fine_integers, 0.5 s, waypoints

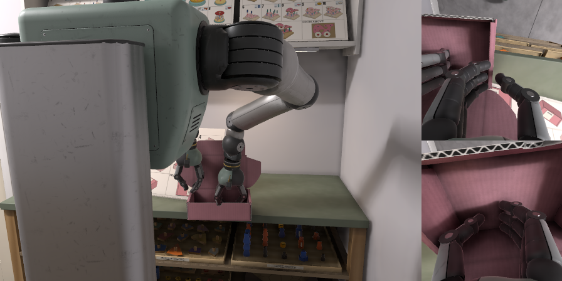R 593 -110 23, 11 8 -99, -13 99 6, 25, tips 0 -22 145, 23 21 147, 0 21 147, -23 21 147. L 568 30 92, 6 1 -100, -13 99 0, 12, tips 0 15 145, 23 -11 147, 0 -15 146, -23 -12 147. Base. Camera -551 -300 508, 95 21 -21, 21 -98 -2
59287,-10968,2267,-1852,30165,1084,2498,0,-2205,14490,2303,2116,14685,0,2064,14697,-2303,2114,14668,56807,3042,9222,-1988,30713,71,1212,0,1509,14480,2303,-1082,14701,0,-1473,14635,-2303,-1229,14691,0,0,0

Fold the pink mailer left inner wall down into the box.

59090,-11017,1155,-1850,30165,1127,3096,0,-2805,14590,2303,2616,14785,0,2052,14703,-2303,2148,14678,56867,3053,7884,-1989,30719,64,0,0,604,14482,2303,-482,14651,0,-634,14640,-2303,-452,14594,0,0,-1
